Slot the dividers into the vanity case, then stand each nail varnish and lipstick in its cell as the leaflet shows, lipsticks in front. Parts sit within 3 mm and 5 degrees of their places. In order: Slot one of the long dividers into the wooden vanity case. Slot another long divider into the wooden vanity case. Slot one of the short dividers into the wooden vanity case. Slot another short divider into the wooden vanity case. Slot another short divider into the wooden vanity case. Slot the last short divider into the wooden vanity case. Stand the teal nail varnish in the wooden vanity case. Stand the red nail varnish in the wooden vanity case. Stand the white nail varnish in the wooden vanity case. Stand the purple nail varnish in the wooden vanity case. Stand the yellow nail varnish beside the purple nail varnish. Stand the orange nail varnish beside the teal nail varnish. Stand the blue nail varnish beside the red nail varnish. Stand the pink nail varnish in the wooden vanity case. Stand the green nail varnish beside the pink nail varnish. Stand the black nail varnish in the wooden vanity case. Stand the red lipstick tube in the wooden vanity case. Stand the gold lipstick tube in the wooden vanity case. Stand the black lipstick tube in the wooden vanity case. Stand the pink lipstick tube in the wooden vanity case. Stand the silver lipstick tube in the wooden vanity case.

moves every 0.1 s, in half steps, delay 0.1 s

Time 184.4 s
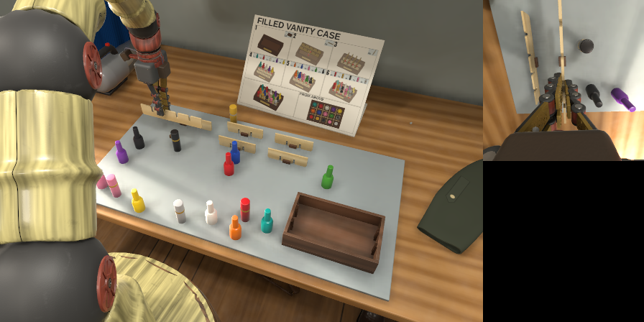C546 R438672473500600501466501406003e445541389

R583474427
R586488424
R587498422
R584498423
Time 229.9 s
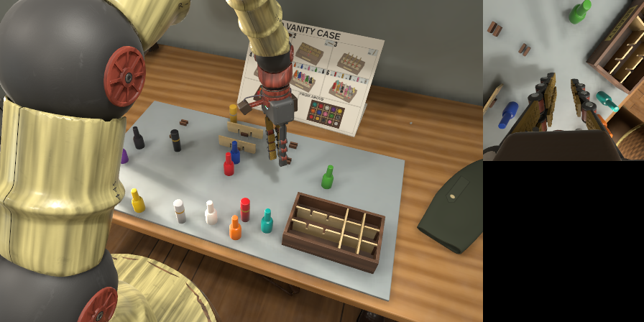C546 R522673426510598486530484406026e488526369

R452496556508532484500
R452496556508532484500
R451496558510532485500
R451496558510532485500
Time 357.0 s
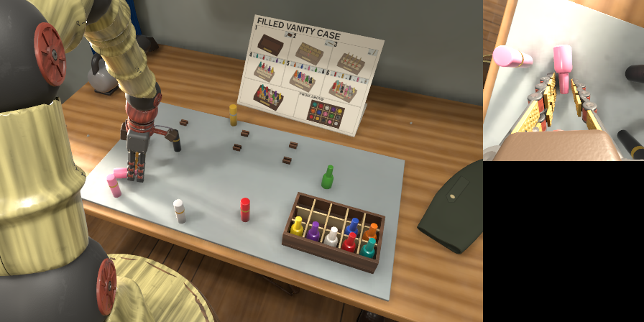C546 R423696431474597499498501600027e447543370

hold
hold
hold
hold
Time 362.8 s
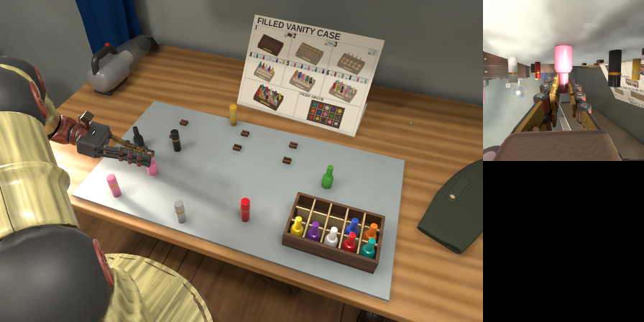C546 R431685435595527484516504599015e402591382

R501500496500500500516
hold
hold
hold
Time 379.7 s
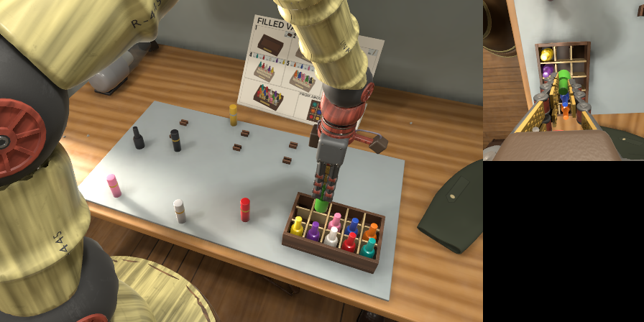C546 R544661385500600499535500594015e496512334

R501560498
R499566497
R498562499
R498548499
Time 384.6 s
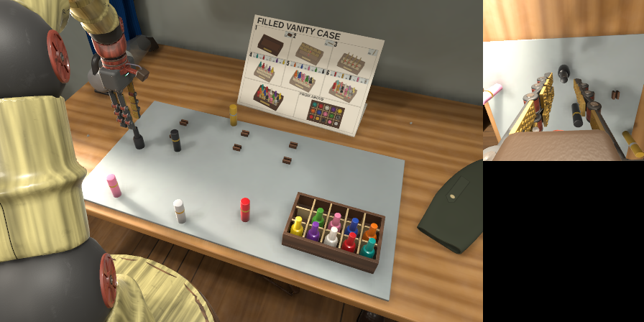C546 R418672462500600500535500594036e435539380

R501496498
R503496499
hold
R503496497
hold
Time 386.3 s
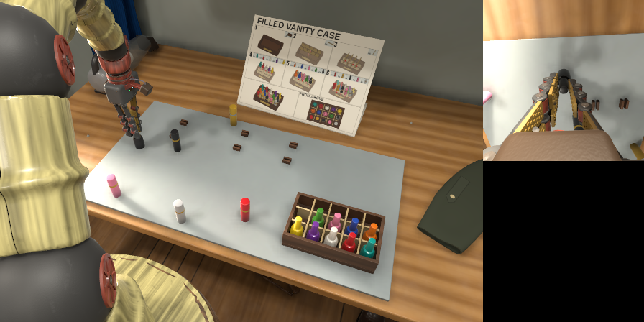C546 R418683462500600499535501594015e435546383

hold
hold
R501476498
R504450495
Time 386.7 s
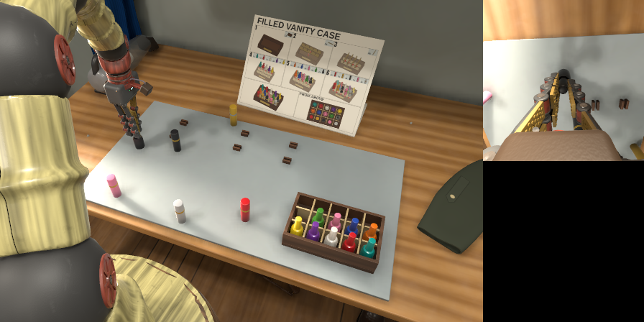C546 R418683462500600499535501594014e435546383

R513418488
R528402479
R549406468
R571426457
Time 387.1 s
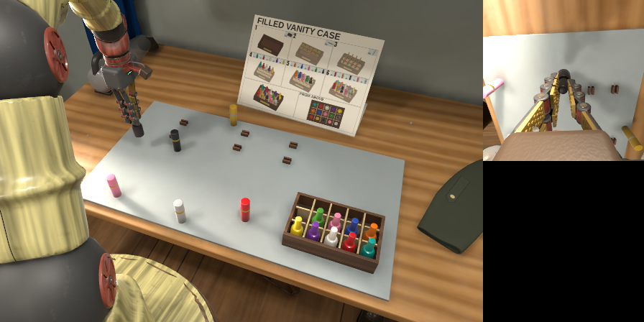C546 R422667460500600500535500594014e437535378

R586454446
R594474442
R595490439
R596494437
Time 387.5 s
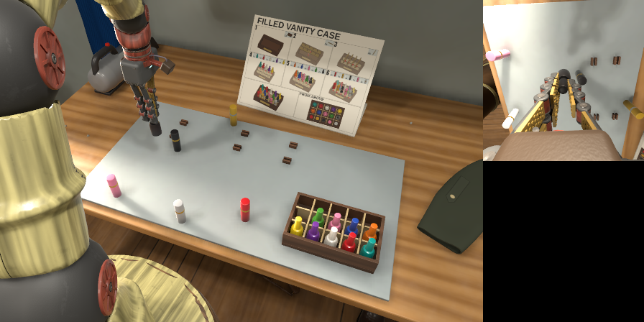C546 R440658449499600500535500594014e446523368

R597496435
R598496438
R598496438
R597496439
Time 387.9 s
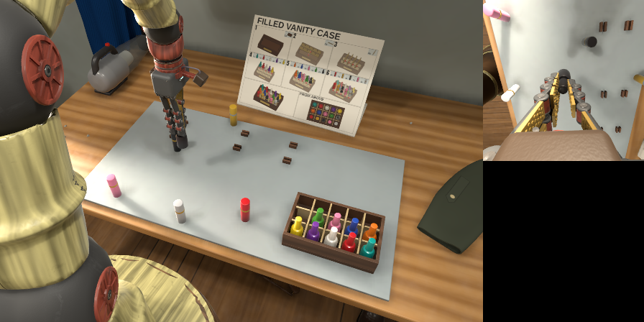C546 R460658435499600500535500594014e456516361

R596496437
R598498438
R598498438
R596496437
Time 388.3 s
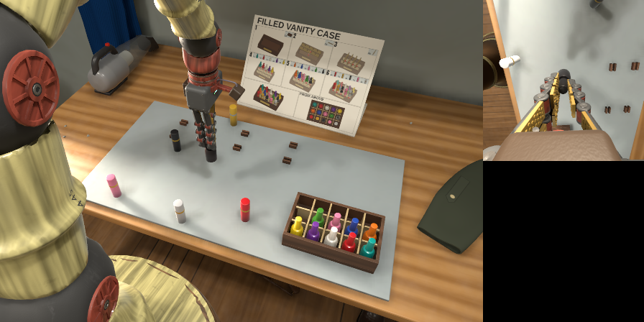C546 R481659423499600500535500594014e466512354

R595496439
R598496438
R598498438
R598496438
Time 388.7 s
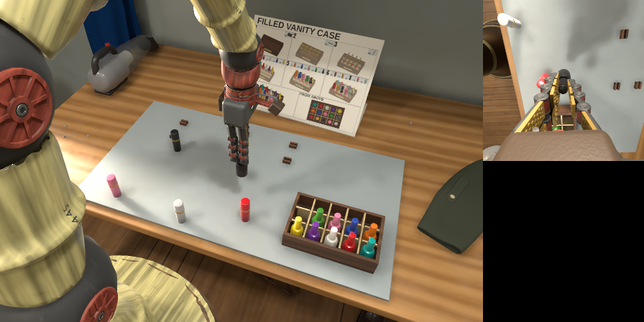C546 R501658410499600500535500594014e475510347

R598496438
R598498438
R595498439
R590498441
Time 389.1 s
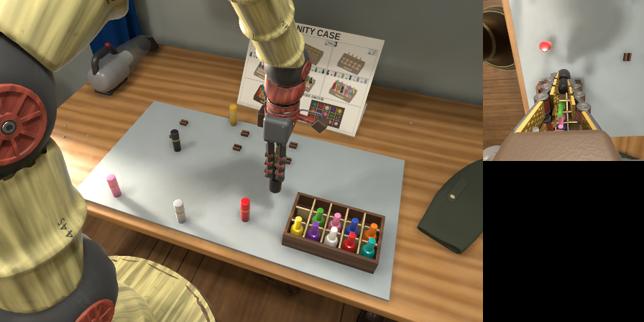C546 R521658397499600500535500594014e485509341

R571496455
R549496468
R524496484
R507498494
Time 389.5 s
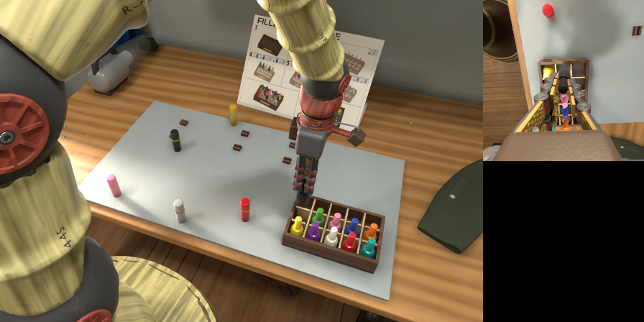C546 R535658388499600500535500594014e492509336

hold
hold
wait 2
R498496499
hold
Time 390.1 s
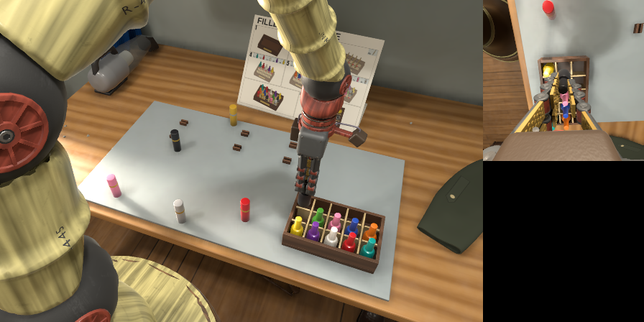C546 R535659388499600500535501594014e492509336

R498498499
Re495512496
hold
hold
R501510498
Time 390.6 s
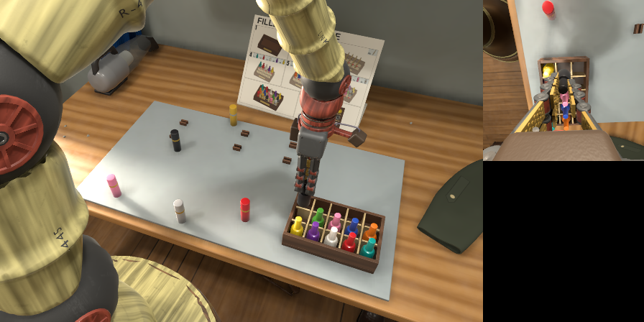C546 R535659388499600500535501594014e492510336

R501526498
R499546497
R499560497
R499566497
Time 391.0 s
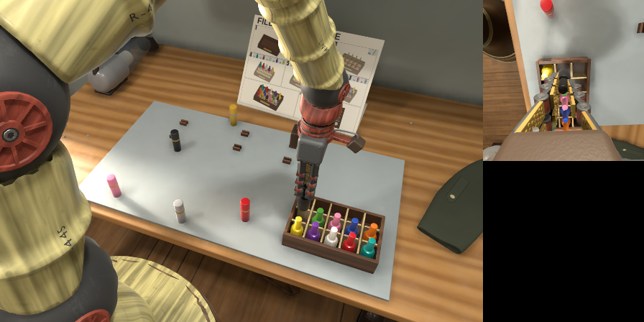C546 R535664388499600499535501594014e494513338

R501560498
R499546497
R499530497
R498514499
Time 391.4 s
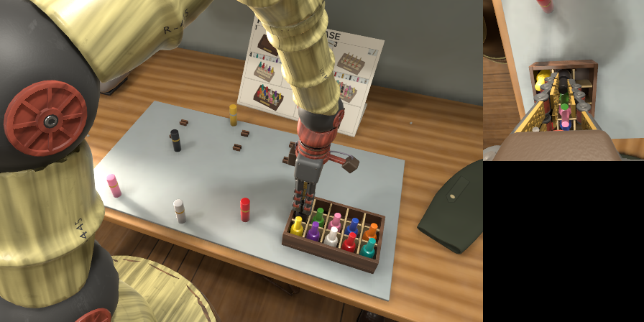C546 R535678388499600499535501594014e499521344

R497506497501500498513
R499500497
hold
hold
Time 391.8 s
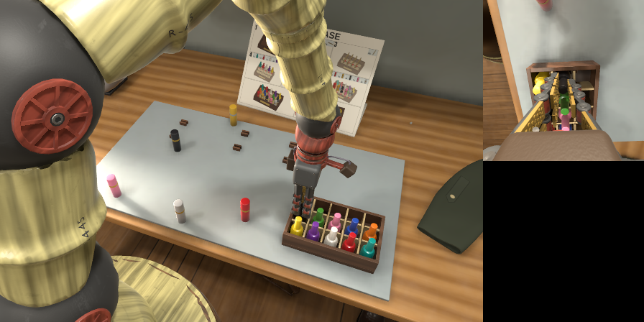C546 R535680388500600500535500594015e499523345

R498498499
hold
hold
hold
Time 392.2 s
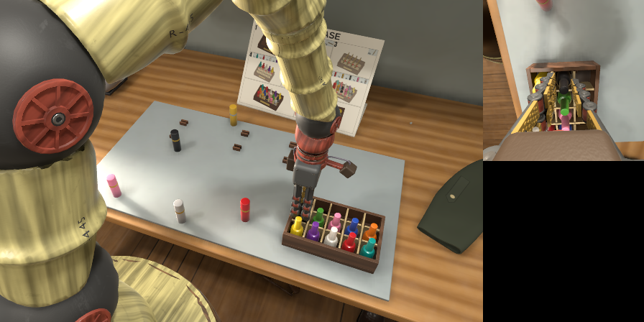C546 R535681388500600500535500594027e499523345

R499476497
R496456499
R480448503500508500500
R455456504500518500516
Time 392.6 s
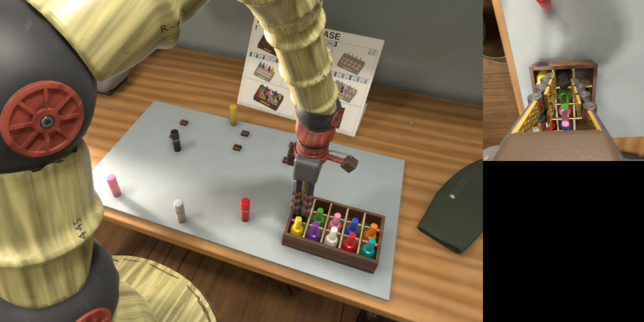C546 R535675388500600500536500593027e497520343

R432474508500528500500
R418490513500534500500
R411498514499538502500
R411496514501538503500
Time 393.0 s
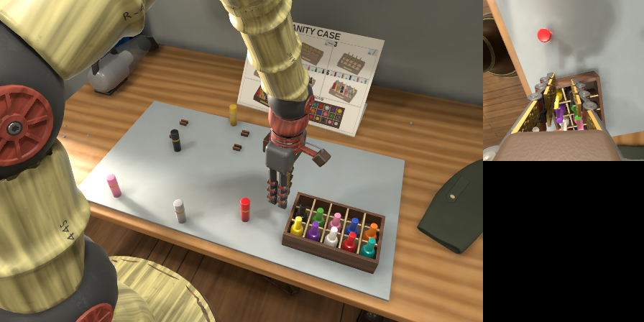C546 R520671391501600500555500583027e489515342

R414498511501536503500
R419498509501534503500
R444504506501524503500
R471510503502514501500
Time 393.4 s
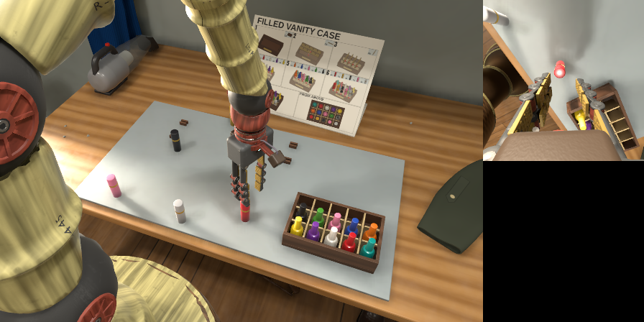C546 R502671393500600500575500566043e480513343

R491508501
hold
R501496496499500502500
R500496496
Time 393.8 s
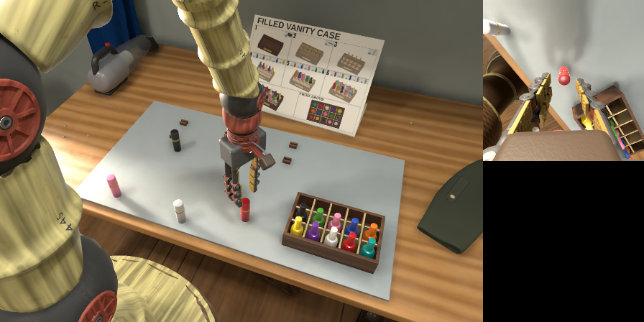C546 R500673394500600500577500563043e478513345

hold
R501500498
R503514499
R503528499
R503536499
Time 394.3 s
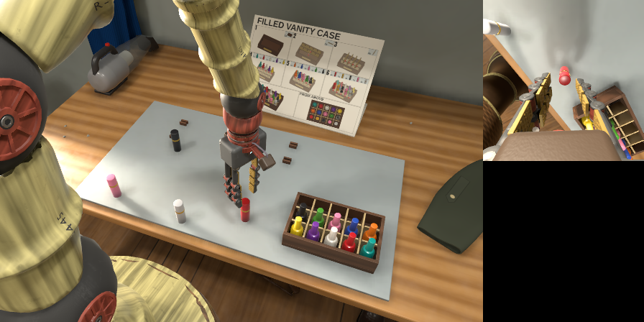C546 R500674394500600500577500563043e479514346

R503536499502500501460
R501528496502500501460
R501514498501500498460
R499504497
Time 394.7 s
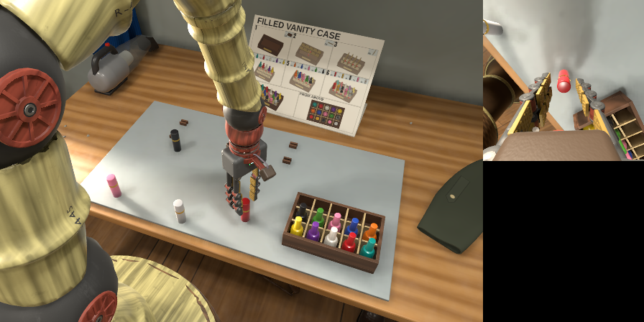C546 R500682394499600500577501563043e481520350

hold
R501496496502500501461
hold
hold
